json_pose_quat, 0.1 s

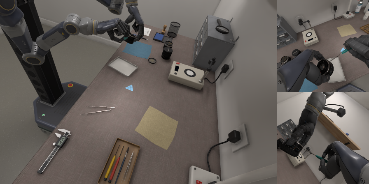R 496 5 227, 81 12 -58, 49 40 77, 0, tips 17 36 107, 19 54 108, 7 46 63, -10 43 56, -22 42 51. L 476 108 187, -23 -35 -91, -97 1 24, 55, tips 16 -14 124, 23 -83 125, 5 -84 125, -10 -43 55, -22 -42 51. Camera 685 -605 596, -8 65 -75, 94 30 16
{"right": {"position": [0.496, 0.005, 0.227], "rotation": [0.354, 0.464, 0.757, 0.294], "gripper": 0.000, "thumb": [0.017, 0.036, 0.107], "index": [0.019, 0.054, 0.108], "middle": [0.007, 0.046, 0.063], "ring": [-0.010, 0.043, 0.056], "little": [-0.022, 0.042, 0.051]}, "left": {"position": [0.476, 0.108, 0.187], "rotation": [0.211, 0.704, -0.677, 0.040], "gripper": 0.055, "thumb": [0.016, -0.014, 0.124], "index": [0.023, -0.083, 0.125], "middle": [0.005, -0.084, 0.125], "ring": [-0.010, -0.043, 0.055], "little": [-0.022, -0.042, 0.051]}}

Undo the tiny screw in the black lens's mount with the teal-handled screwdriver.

{"right": {"position": [0.496, 0.004, 0.225], "rotation": [0.278, 0.521, 0.778, 0.214], "gripper": 0.001, "thumb": [0.018, 0.042, 0.104], "index": [0.020, 0.047, 0.103]}, "left": {"gripper": 0.040, "thumb": [0.019, -0.056, 0.111], "index": [0.021, -0.061, 0.122], "middle": [0.006, -0.063, 0.119], "ring": [-0.010, -0.044, 0.055], "little": [-0.021, -0.042, 0.051]}}
